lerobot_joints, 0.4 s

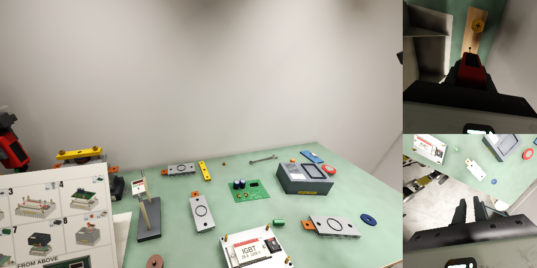R joints 127 57 -103 86 -71 109 -34, 440 -340 376, 0 0 -100, 90 -44 0, 18. L joints 113 73 -106 45 -89 99 -96, 390 654 249, 0 -1 -100, 92 39 0, 42. Torso joints 424. Base. Camera 129 18 523, 85 17 -50, 19 -98 0
{"right_j1.pos": 126.8, "right_j2.pos": 56.5, "right_j3.pos": -102.9, "right_j4.pos": 85.5, "right_j5.pos": -70.8, "right_j6.pos": 109.4, "right_j7.pos": -34.0, "right_grip.pos": 16, "left_j1.pos": 112.9, "left_j2.pos": 72.9, "left_j3.pos": -106.2, "left_j4.pos": 45.3, "left_j5.pos": -89.0, "left_j6.pos": 98.9, "left_j7.pos": -95.8, "left_grip.pos": 38, "t1.pos": 424.4, "forward.pos": 0.0, "left.pos": 0.0, "turn_left.pos": 0.0}

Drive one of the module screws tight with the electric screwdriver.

{"right_j1.pos": 126.8, "right_j2.pos": 56.6, "right_j3.pos": -102.9, "right_j4.pos": 85.5, "right_j5.pos": -70.8, "right_j6.pos": 109.4, "right_j7.pos": -34.0, "right_grip.pos": 16, "left_j1.pos": 118.8, "left_j2.pos": 77.9, "left_j3.pos": -103.5, "left_j4.pos": 62.2, "left_j5.pos": -91.4, "left_j6.pos": 106.0, "left_j7.pos": -92.8, "left_grip.pos": 29, "t1.pos": 424.5, "forward.pos": 0.0, "left.pos": 0.0, "turn_left.pos": 0.0}
